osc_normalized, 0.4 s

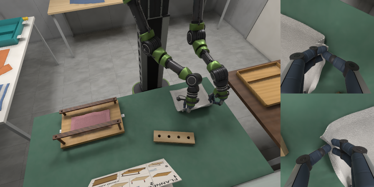R 609 15 868, -5 0 -100, -94 33 5, 0, tips 0 1 143, 12 17 147, -12 17 146. L 612 213 868, -5 0 -100, 96 28 -5, 0, tips 0 -2 141, 12 -9 144, -12 -14 145. Base. Camera 1054 -383 1773, -58 12 -80, 26 97 -4

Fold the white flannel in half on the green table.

[-0.301, 0.010, 0.138, 0.003, 0.036, 0.000, 1.00, 0.000, 0.000, 0.000, 0.000, 0.000, 0.000, 0.000, 0.000, 0.000, -0.304, 0.006, 0.137, 0.004, 0.035, 0.000, 1.00, 0.000, 0.000, 0.000, 0.000, 0.000, 0.000, 0.000, 0.000, 0.000, 0.000, 0.000, 0.000]
